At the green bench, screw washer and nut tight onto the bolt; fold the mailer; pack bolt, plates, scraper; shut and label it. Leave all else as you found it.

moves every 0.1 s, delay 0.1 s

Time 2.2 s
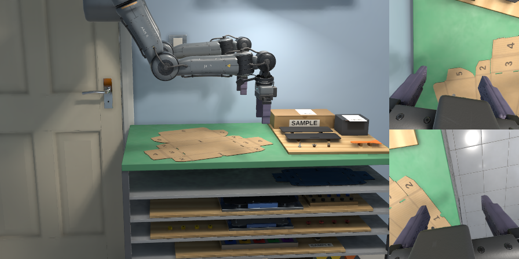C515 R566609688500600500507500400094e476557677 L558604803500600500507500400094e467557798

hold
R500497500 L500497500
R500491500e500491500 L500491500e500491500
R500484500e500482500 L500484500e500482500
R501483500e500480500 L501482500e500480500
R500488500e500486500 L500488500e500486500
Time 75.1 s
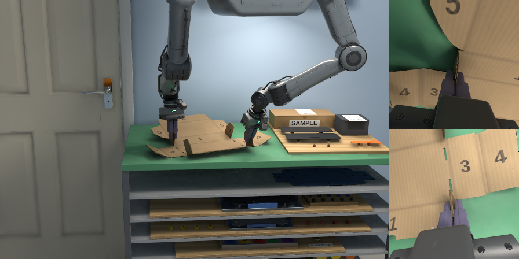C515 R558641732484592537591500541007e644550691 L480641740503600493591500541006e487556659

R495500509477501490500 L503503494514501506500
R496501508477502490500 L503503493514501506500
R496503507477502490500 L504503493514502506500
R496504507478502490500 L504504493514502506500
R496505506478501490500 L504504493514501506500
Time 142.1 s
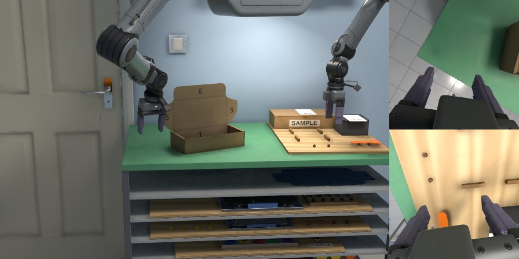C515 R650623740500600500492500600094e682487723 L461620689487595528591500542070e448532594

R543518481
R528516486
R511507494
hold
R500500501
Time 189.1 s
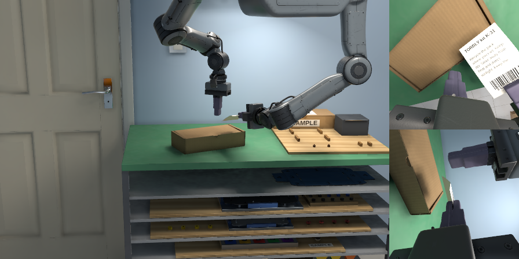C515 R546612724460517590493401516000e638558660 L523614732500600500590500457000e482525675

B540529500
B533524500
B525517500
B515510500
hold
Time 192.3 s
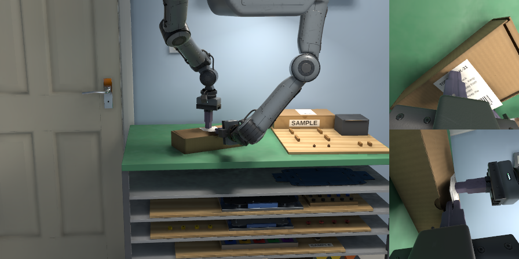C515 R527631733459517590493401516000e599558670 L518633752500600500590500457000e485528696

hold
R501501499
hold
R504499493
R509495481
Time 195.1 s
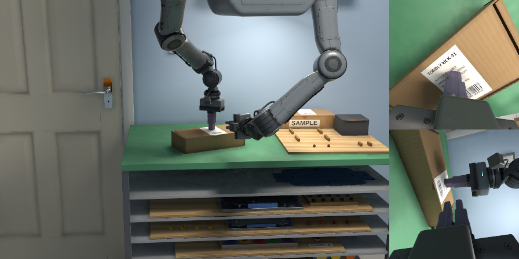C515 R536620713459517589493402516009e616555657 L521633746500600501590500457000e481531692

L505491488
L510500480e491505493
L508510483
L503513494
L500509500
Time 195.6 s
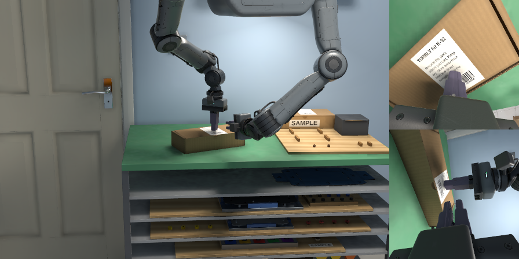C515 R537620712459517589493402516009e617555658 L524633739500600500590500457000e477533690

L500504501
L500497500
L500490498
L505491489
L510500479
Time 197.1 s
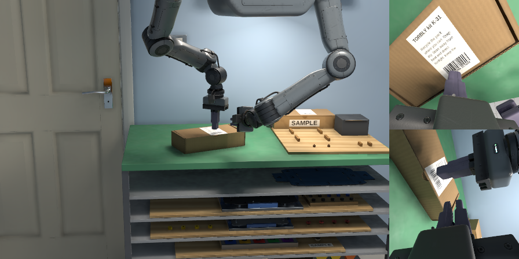C515 R543619724469535588504408538009e624554660 L523627732499600504591503459000e470535685

R524494540471515510536 L454487485511494504540
R525493542471515510500 L454487487511494504537
R524493542471515510500 L454487486511494503500
R523493539472515509500 L456488486511494503500
R519494533476513508500e515496522 L462490488510494503500e465485472
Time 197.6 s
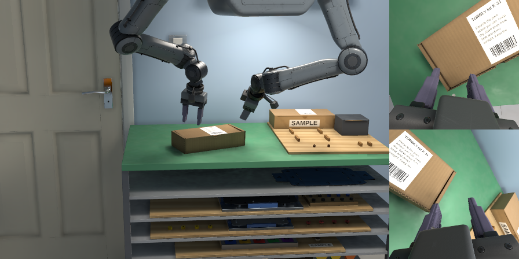C515 R557615747480574565536444575050e639551669 L498619725491597524595516472050e444532669

R516495527481510506500e503500507 L469491491508496503500e473484479
R514495524483509506500e476508481 L472492492507496502500e476484480
R510498513487506504500e470510476 L466491489508495503500
R505500503e484505488 L459488487510495503500
Re496501498 L470491490508496502500
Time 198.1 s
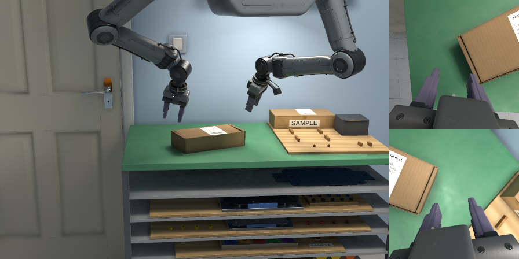C515 R564612759481588543554473580050e634553668 L479614719483591538596525484050e428523655

L487496496
L499499501
hold
hold
hold
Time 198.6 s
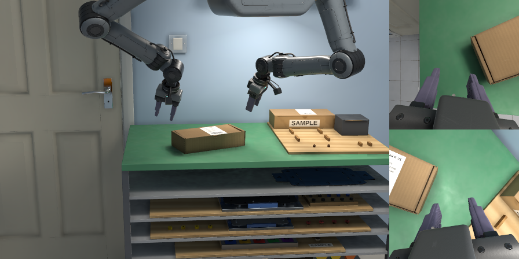C515 R564612759481588543553473580050e634553667 L473612717481588543596527488050e422517649

L501501500
L502501500
hold
hold
hold
hold
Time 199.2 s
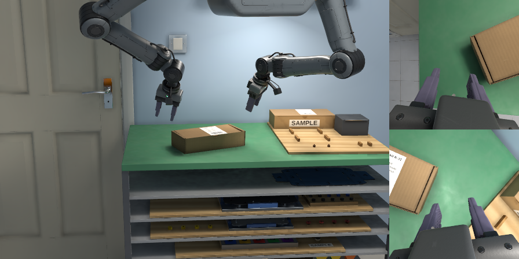C515 R564612759481588543553473580050e634553667 L473612717481588543596527488050e422517650

hold
hold
hold
hold
hold
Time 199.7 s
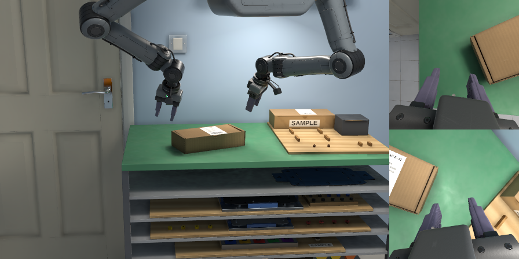C515 R564612759481588543553473580050e634553667 L473612717481588543596527488050e422517650

done
